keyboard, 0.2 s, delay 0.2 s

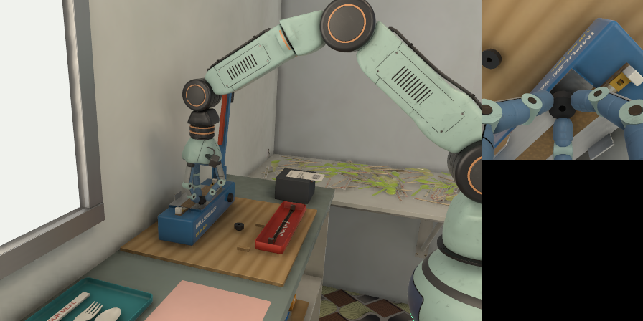R -90 347 920, -1 100 1, -99 -2 12, 19, tips 0 -18 145, 15 8 145, -15 9 145. Base. Camera 456, 1 27 96, 100 -3 0

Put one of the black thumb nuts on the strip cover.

> f1 e25 x15 thumb 0 -2 1 index 3 2 2 middle -3 2 2
